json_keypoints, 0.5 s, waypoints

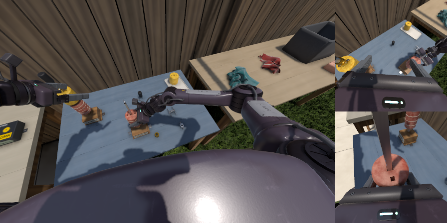R 443 134 165, 7 76 -65, 100 -8 1, 68. L 480 297 402, 59 -42 -69, -58 -81 0, 110. Base. Camera 122 -10 741, 50 -10 -86, -19 -98 0
{"right": {"points": [434.5, 42.9, 243.3, 399.4, 137.2, 164.5, 487.0, 129.9, 165.8]}, "left": {"points": [410.0, 347.9, 485.1, 442.4, 244.7, 401.9, 518.2, 350.3, 402.0]}, "base": [0.0, 0.0, 0.000]}

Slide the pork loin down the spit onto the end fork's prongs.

{"right": {"points": [433.7, 42.5, 230.5, 399.7, 136.8, 151.9, 485.1, 129.6, 153.0]}, "left": {"points": [409.7, 347.8, 485.2, 442.2, 244.6, 402.0, 518.0, 350.2, 402.2]}}
